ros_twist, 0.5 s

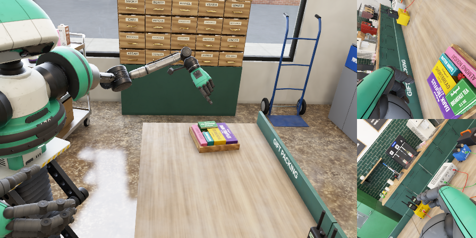R 417 -301 409, 35 93 -10, 93 -36 -10, 96, tips 15 -12 123, 21 106 124, 4 106 125, -13 107 122, -28 104 102. L 421 673 193, 42 28 -86, -57 82 -1, 71, tips 15 12 123, 15 -105 124, 6 -44 74, -10 -40 66, -21 -39 60. Base. Camera 759 -604 769, -31 83 -47, 93 37 5

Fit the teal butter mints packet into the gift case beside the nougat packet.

finished: true
